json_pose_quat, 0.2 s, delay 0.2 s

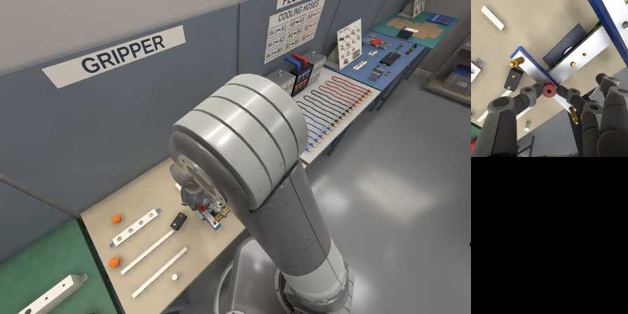R 281 354 984, 0 0 -100, 12 -99 0, 25, tips 0 -25 176, 30 95 176, 0 23 179, -30 95 176. Base. Camera 13 169 1725, 59 10 -80, 17 -99 0
{"arm": {"position": [0.281, 0.354, 0.984], "rotation": [0.002, -0.998, -0.062, -0.002], "gripper": 0.025, "thumb": [0.000, -0.025, 0.176], "index": [0.030, 0.095, 0.176], "middle": [0.000, 0.023, 0.179], "ring": [-0.030, 0.095, 0.176]}, "base": [0.000, 0.000, 0.000]}

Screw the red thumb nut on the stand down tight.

{"arm": {"position": [0.279, 0.353, 0.983], "rotation": [0.000, -0.998, -0.065, 0.000], "gripper": 0.044, "thumb": [0.000, -0.036, 0.176], "index": [0.030, 0.112, 0.167], "middle": [0.000, 0.033, 0.178], "ring": [-0.030, 0.114, 0.165]}}
